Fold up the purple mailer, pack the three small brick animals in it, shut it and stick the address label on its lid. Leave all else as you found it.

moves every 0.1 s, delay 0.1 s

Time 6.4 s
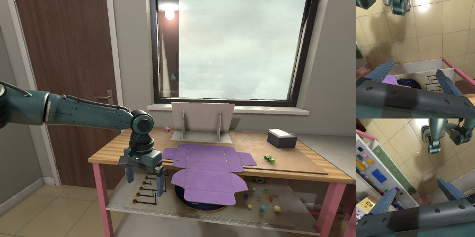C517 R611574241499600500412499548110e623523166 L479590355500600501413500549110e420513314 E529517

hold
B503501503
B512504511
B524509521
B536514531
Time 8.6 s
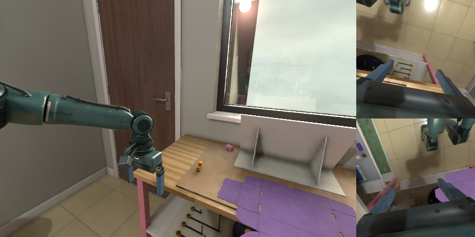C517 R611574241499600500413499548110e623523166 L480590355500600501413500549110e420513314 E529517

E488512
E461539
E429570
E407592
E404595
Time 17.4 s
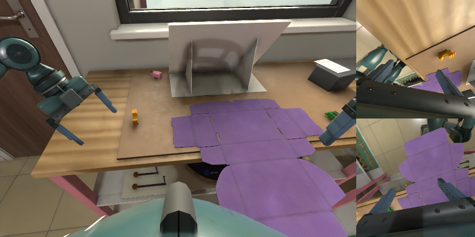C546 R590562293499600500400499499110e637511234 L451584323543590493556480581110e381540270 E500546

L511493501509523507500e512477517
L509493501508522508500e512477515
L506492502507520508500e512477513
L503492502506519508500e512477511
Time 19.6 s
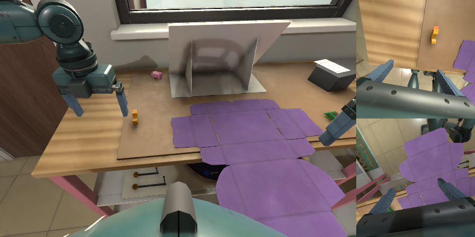C546 R590562293499600500400499499110e637511234 L456574326500600500600500500110e394513283 E500546

R501502502501503504500e502508497
R501503502501504505500
R501504503501504505500
R500506504501504506500e504514497
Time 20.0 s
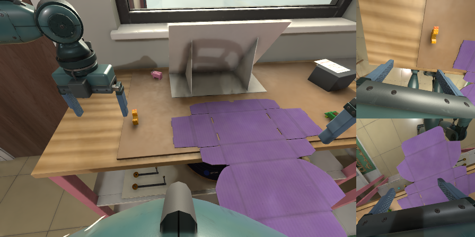C546 R590563294494600501400494504110e638515233 L456574326500600500600500500110e394513283 E500546

R499507504501505507500
R498507505500505508500e505519498
R496508507500504509500e505522501
R493509509500504510500e504524505
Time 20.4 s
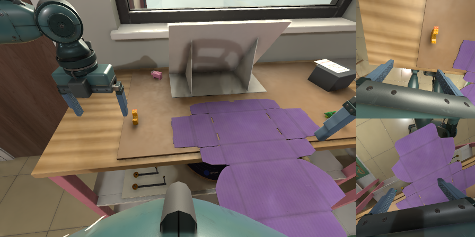C546 R590566296484599503402483511110e640522232 L456574326500600500600500500110e394513283 E500546

R490509510500503510500e503524508
R487510511500502509500e503523511
R484510512499501509500
R482509513499500509500e501523519
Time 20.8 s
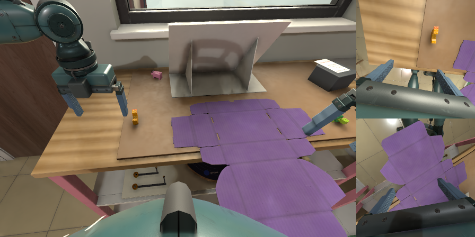C546 R585570300469595503406469515110e641532236 L456574326500600500600500500110e394513283 E500546

R479509514499499508500e498522523
R476507514499498506500e497517526
R473506514498496505500e495509530
R473504514498495503500e494504531
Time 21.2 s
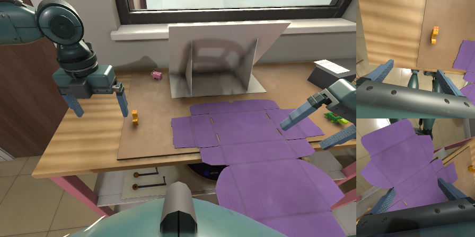C546 R578574305459591501410459515110e640543245 L456575326500600500600500500110e394513283 E500546

R473503513499495501500e492502531
R473504512499495499500e491499531
R475503512499495498500e489491532
R477502511499495496500e488487531
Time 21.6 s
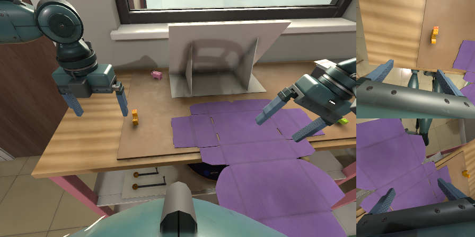C546 R564575312457590495410457508110e637543259 L456574326500600500600500500110e394513283 E500546

R480501510500495494500e488484529
R483501510501496493500e487481526 Le500499500
R488501510501497492500e487480522
R492501509501497491500e487478519
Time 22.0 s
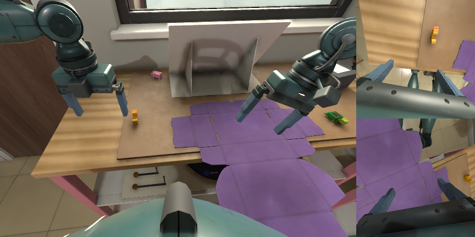C546 R555576316465593492406465502110e631536272 L456574326500600500600500500110e395512283 E500546

R494500509502498490500e487475516
R497499509503499490500e487476513
R500498509503500490500e487474510
R503498509502501490500e488476508
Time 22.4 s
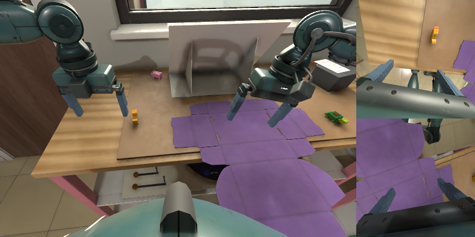C546 R553576320480598493402479498110e625526279 L456574326500600500600500500110e395513283 E500546

R505497509502501491500e489479506
R505497507503501492500e491481503
R505497506503501493500e492483502
R505497505502501495500e494487501
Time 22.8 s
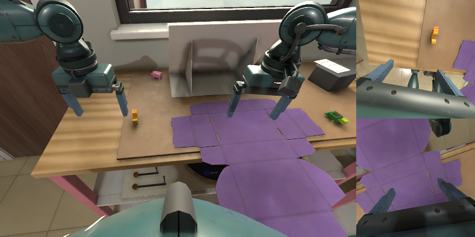C546 R554575324492600497400492499110e620516282 L456574326500600500600500500110e395512283 E500546

R504498504501501496500e496490500
R503499503501500497500e497494500
Re499497500
hold
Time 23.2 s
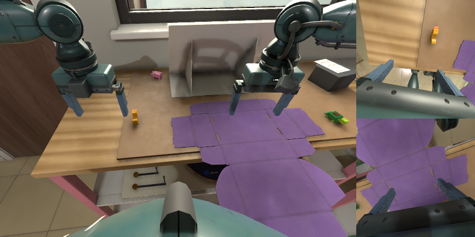C546 R556574326500600500400500500110e618512283 L456574326500600500600500500110e395512283 E500546

hold
hold
hold
L506502509506497501460
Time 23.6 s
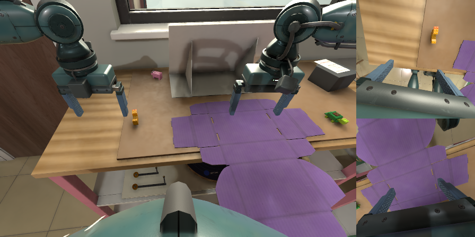C546 R556574326500600500400500500110e618512283 L456574326500600500600500500110e395513283 E500546

L512506519513494502460
L518509530521490503460e516492512
L522511538527488503460e522491516
L521513536526489503460
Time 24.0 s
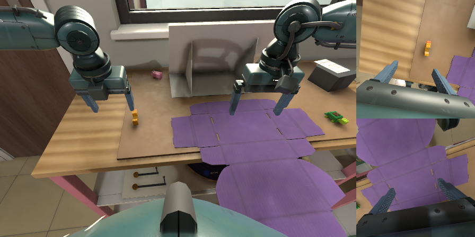C546 R556574326500600500400500500110e618512283 L462577336495597523599502512084e399511286 E500546

L518516528521491502461
L510517516512495501500
L503516505
L500510501
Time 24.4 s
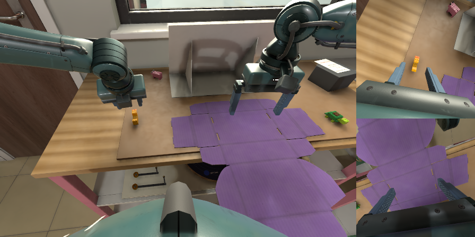C546 R556574326500600500400500500110e618512283 L469584345489589545598500522048e408511294 E500546

hold
hold
hold
L499504502
L500509503
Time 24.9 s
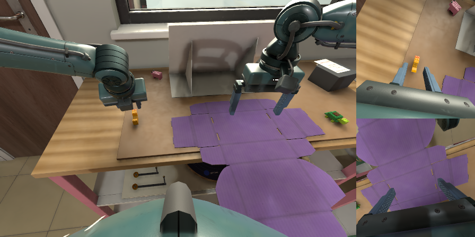C546 R556574326500600500400500500110e618512283 L469586345490589545598500522041e408512294 E500546

L500515505500501500500
L500519506501502500500
L499521506500502500500
L499520506500502500500
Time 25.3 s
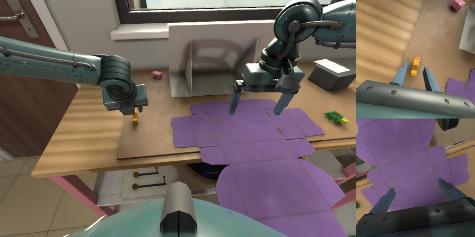C546 R556574326500600500400500500110e618512283 L469592347490588546598500521041e409515296 E500546

L500515506
L500511503500501500500e503503503
L500506502
L500502501
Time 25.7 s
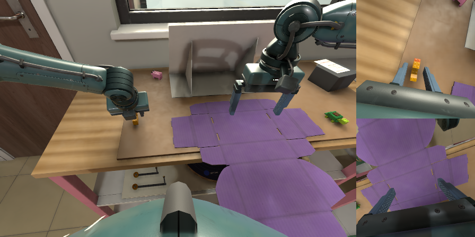C546 R556574326500600500400500500110e618512283 L468599349491588546598500518041e410519298 E500546

hold
L500500500500500500460
hold
hold
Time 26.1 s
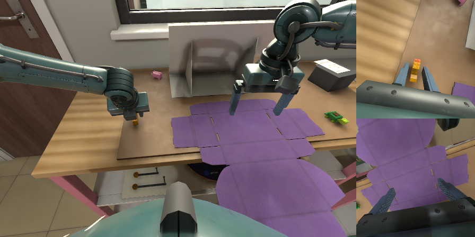C546 R556574326500600500400500500110e618512283 L468600350491588546598500518030e410519298 E500546

hold
hold
hold
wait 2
L500489499
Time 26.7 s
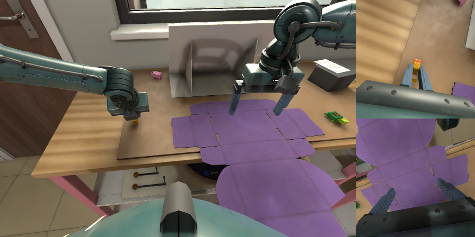C546 R556574326500600500400500500110e618512283 L468600350491588546598500518015e410519298 E500546

L500479501
L501474511
L501476525
L502484542500499500500
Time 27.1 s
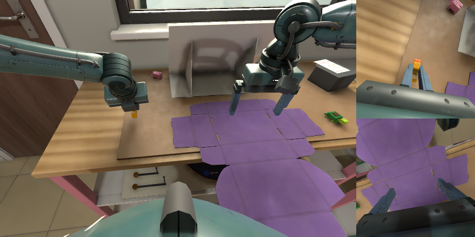C546 R556574326500600500400500500110e618512283 L468592352491588546598500518015e409516297 E500546

L502494555e523505514
L502500561500499499500e529510517
L502501562501498499500e534515519
L502504558
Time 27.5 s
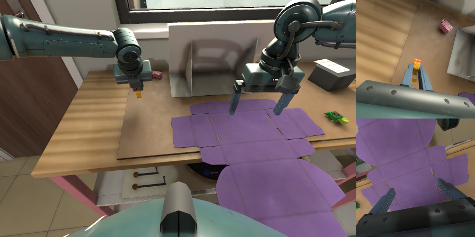C546 R556574326500600500400500500110e618512283 L469588377490589545598500520015e419517302 E500546

L502509551501499500500
L501519531
L501527511
L500522502
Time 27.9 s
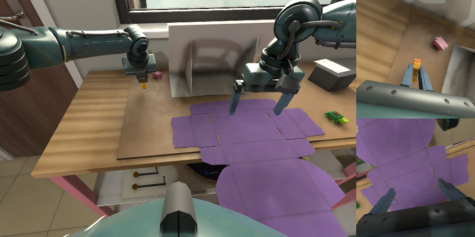C546 R556574326500600500400500500110e618512283 L469594394490589545598500522015e432527309 E500546

L500514500500500500513
L500506500
hold
hold
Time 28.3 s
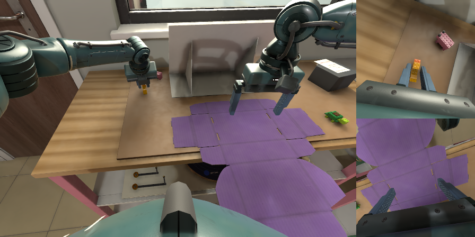C546 R556574326500600500400500500110e618512283 L469599394490588545598500522028e433531309 E500546

hold
hold
R512503496500503500460 L500490500
R525506491500507500460 L500478499500500500472e498486498
R540510485501511500460 L503467497500499499500e499480498
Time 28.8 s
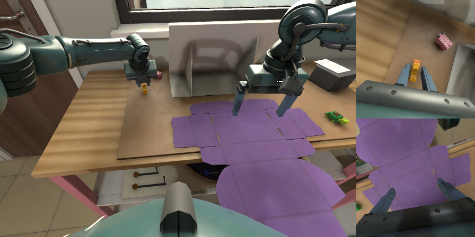C546 R560575325500600500400500503104e619512281 L470596394490588545598500522027e433530309 E500546

R550513481501513500460 L508464492498496498500
R554515479500514500460 L522474481496488493500
R554515478500514500460 L537489469493480488500
R553514479500514499460 L546499463491475486500
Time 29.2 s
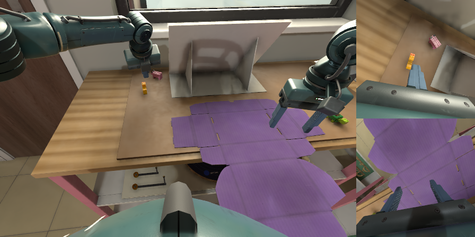C546 R578580318500600501402499520072e633521265 L474584390491590542595495531000e434522308 E500546

R553515479500514499460 L550501460491473485500e517495502
R548517481500513500460 L550502459490472484500e516495501
R540519484500510500460 L549502460490473484500e514498501
R524520491500506499464 L546505464491475486500
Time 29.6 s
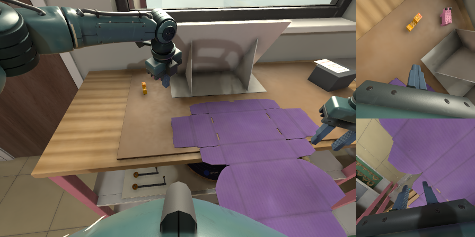C546 R601586309500600502408499540036e640534244 L495584373499596527573482566000e440520309 E500546

R509518497 L540509469493479488500
R501510500 L523515482496487492500
R500503500 L507517494498495497500
L501511499
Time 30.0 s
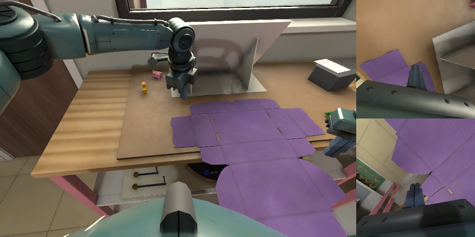C546 R607593307500600502410500544000e641538239 L512588360509598518546479586000e444522310 E500546

hold
hold
L499501501
R499501501
R499506500 L500506500
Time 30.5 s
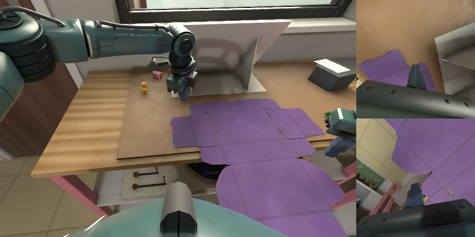C546 R607593307501600502410500544000e641538239 L512590360509598518546480587000e444524310 E500546

R500512498 L501512499
R499519497499501500500 L502519498e502506501
R498523497 L502523499
R499519498 L501519500
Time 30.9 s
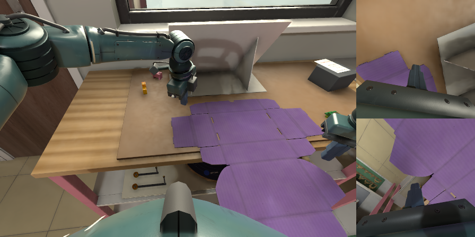C546 R607599306500600501411500545000e641538239 L512596360509598518546480587000e445526310 E500546

R500513499 L500514500
R500506500 L500508500
R500503500 L500507500
R500501500 L500505500
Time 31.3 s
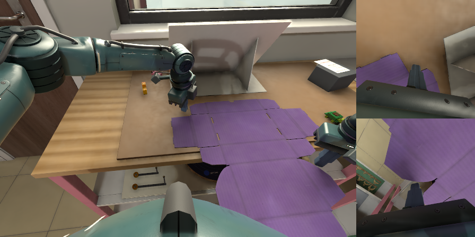C546 R606605306501600501411500545000e641538239 L513602360509598518546480587000e446529311 E500546

L500504500
hold
L500501500
hold
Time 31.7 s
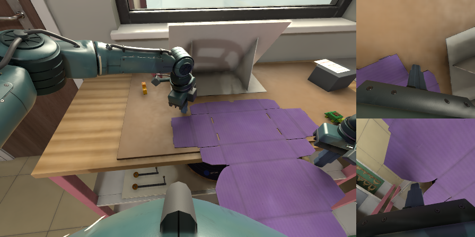C546 R606605306500600501411500545000e641538239 L513604360509598518546480587000e446530311 E500546

hold
R498500501 L501500499
R496500502 L502501498
R493500502 L504501497
R490500503 L503500497
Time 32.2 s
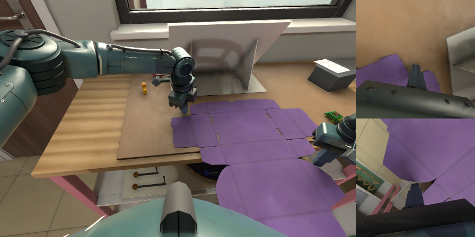C546 R606605306500600501411500545000e641538240 L513604359509598518546480587000e446531311 E500546

R486500506500497500500 L497500501500499500500
R481500508500494500500 L488500506500497500500
R474499511501491500500 L477500510499494500500
R469499513501489500500 L469500511499493500500e482496498
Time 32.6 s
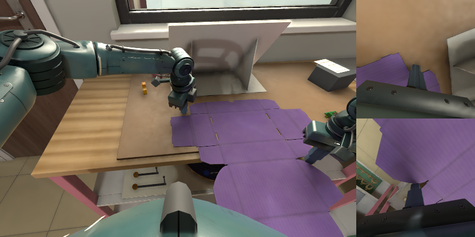C546 R599605308500600501409500541000e640535246 L511604360509598518544480587000e445531311 E500546

R466497511500488500500 L466500510499493500500
R465496508500487500500 L465500507498493501500
R464496504500487500500 L465500503496492502500
R464498501500488500500 L465500499495493502500
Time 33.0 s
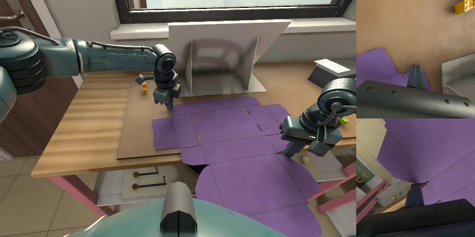C546 R585604313501600501403500524000e636531260 L497604364507598517535482592000e436529310 E500546

R464501496500488501500 L466500495495493501500
R465503492500488501500 L467500493495494501500e480497495
R465503490499488500500 L469500492495494502500e482495494
R466502489499487500500 L471501491496494501500e480497493
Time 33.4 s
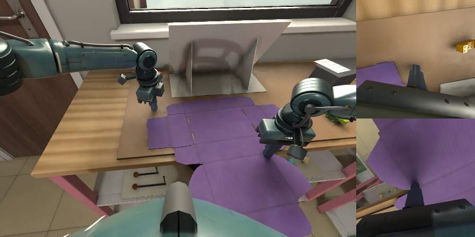C546 R569604311500600501400500506000e631528271 L482604362503599510525490596000e427529308 E500546

R466501488500487500500 L472501493498494500500e479497492
R465501488500487500500 L472500496500494500500
R465501489500486500500 L473500499500494501500
R466500490500486501500 L474500502500494501500
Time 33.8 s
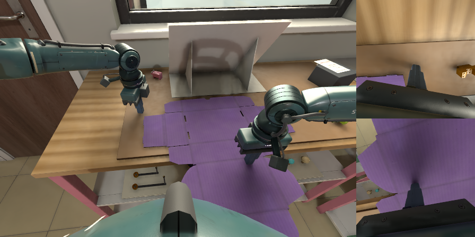C546 R554605306500600501401501486000e622526283 L469605359502600507516493598000e418528304 E500546

R472500493500489501500 L480500503500495500500
R481500495500492500500 L486500504500496500500
R497500495500496500500 L489500506
R511498493 L491497508
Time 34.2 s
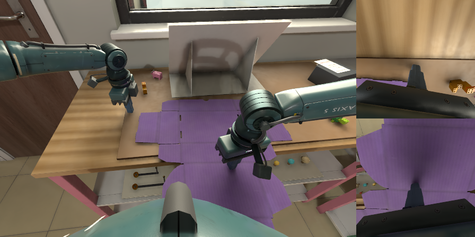C546 R543605302500600501405500470000e614526292 L460605360501600507508493599000e413528302 E500546

R514490494 L494490506
R508482497 L497482503
R503475499 L498475501e499488498
R501474499 L500474500e500487498
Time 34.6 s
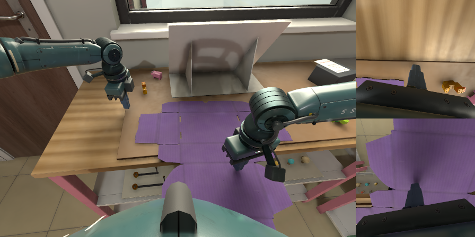C546 R546601300500600501405500469000e618524287 L457601363500600507508493599000e412527301 E500546

R500484499 L501484500e500491498
R500495500 L500495500
hold
hold
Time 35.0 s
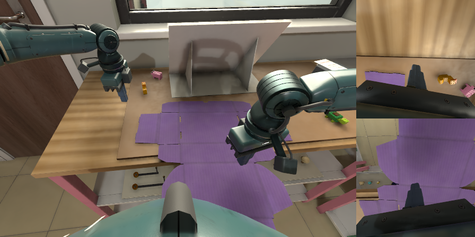C546 R547594300500600501405500469000e619521285 L457593363500600507508493599000e412523301 E500546

R500491500 L500490500
R502481500 L502482500500501500500
R512479501500505500500 L513480500500503500500
R525483501499510501500 L527484500501506500500
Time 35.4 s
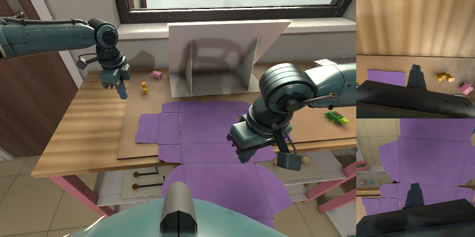C546 R547590300500600501405500469000e620520284 L458589363500600507508493599000e412522300 E500546

R540493502499516501500e528507463 L542492500501509500500e524494509
R550503503500521500500e531514456 L551502499502511500500e531498512
R548511503500520499500e525519459 L548510500502510500500e529504512
R539515501499517499500e518518467 L540514500501508499500e526506510
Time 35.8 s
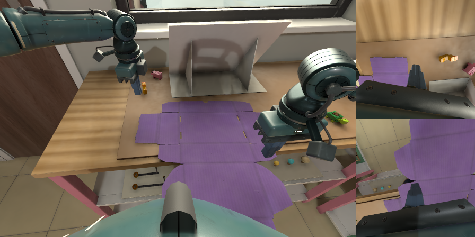C546 R563586301499600501400499491000e631523269 L474586363501600508521491597000e422520304 E500546

R522517501500510500500e509512482 L523516500500505499500e517508507
R508516500 L507516500
R501510500500500499500 L500511500
hold
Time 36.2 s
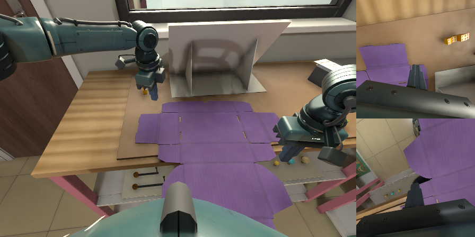C546 R574593302499600500400499507000e636529259 L485592363503600509528491595000e430523307 E500546

hold
hold
R499505500 L500512500
R500512500 L500522500
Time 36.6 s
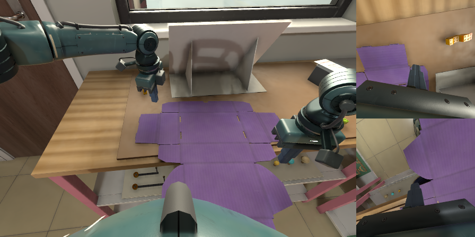C546 R574594302500600500400500507000e636529260 L485594363503600509528491595000e429524307 E500546

R500520501 L500518500
R500523501 L500506501501500500500
R500519500 L500505500
R501513500 L500508500
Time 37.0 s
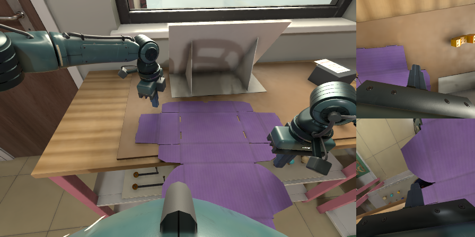C546 R574601302500600500400500507000e636531262 L485600363503600509528490595000e430527308 E500546

R501507500 L500508500
L500506500
R500500500 L500506500
L500505500
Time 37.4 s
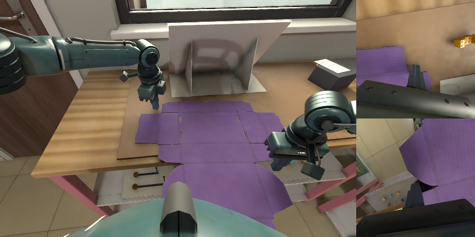C546 R574605302500600500400500507000e636532262 L485603363503599510528490595000e430529308 E500546

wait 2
L500500500
hold
R499500500
R498500501 L501501499
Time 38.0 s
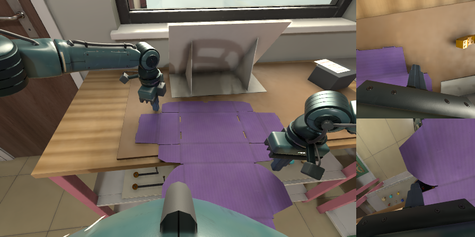C546 R574605302500600500400500507000e636532262 L485604363503599510528490595000e430530308 E500546

R496500502 L502501498
R493500503 L503501497
R490500504 L503500496
R487500507500498500500 L496500498499498500500
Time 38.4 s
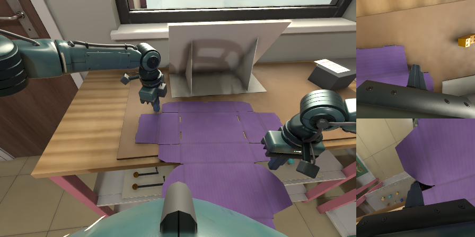C546 R571605303500600500400500507000e635531264 L486605362503599510528490595000e430530308 E500546

R484500510501495500500 L486500501499496500500
R477500512501492500500e484492527 L475500501498495501500e486496495
R471500510500489500500 L467500500498493501500e482495494
R467499503500487500500 L466500498498493500500
